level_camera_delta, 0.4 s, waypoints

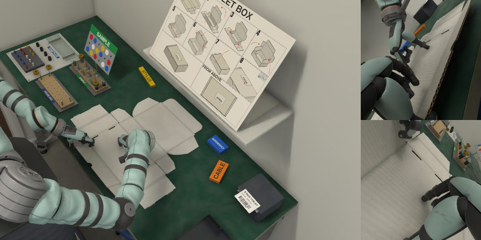R -129 1204 851, -1 100 1, -56 -2 83, 56, tips 11 -8 104, 11 83 105, 5 37 54. L -281 1195 859, 29 96 -1, -96 29 1, 29, tips 13 -9 91, 13 -64 91, 5 -36 62. Base. Camera 1216, 5 76 65, 100 -6 0

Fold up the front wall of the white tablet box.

R500513498498500500485t502509503i501495502m500500502 L544473524500473500493t501495499i500500501m500500500 B500500500
